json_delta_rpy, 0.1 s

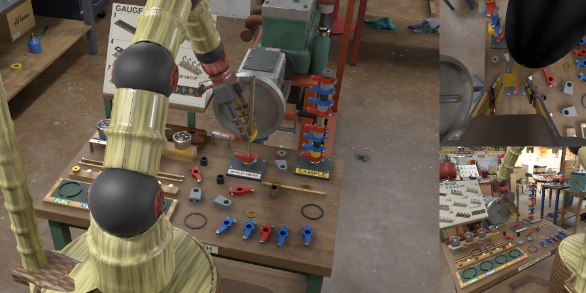R 710 13 911, 7 -43 -90, -99 -15 0, 47. Camera -550 -412 1806, 75 31 -59, 39 -92 2

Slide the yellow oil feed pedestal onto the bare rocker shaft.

{"arm": {"position": {"x": 0.2, "y": 0.4, "z": -14.5}, "grip": 0.28}}
